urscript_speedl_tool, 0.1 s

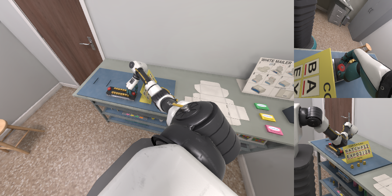R -113 628 522, 0 100 0, -77 0 -64, 23, tips 15 27 124, 24 65 125, 6 65 125, -10 40 66, -21 39 60. Base. Head -46 53. Camera 1548, 0 80 60, 100 0 0

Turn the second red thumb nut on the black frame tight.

speedl(in_tool([0.004, -0.001, -0.004, -0.03, -0.03, -0.03]), a=5)
rq_move(200)
set_thumb([0.005, -0.036, 0.003])
set_index([0.000, -0.037, 0.001])
set_middle([0.000, 0.029, 0.002])
set_ring([0.000, 0.000, 0.000])
set_little([0.000, 0.000, 0.000])
set_base([0.000, 0.000, 0.00])
set_head([0.00, 0.00])
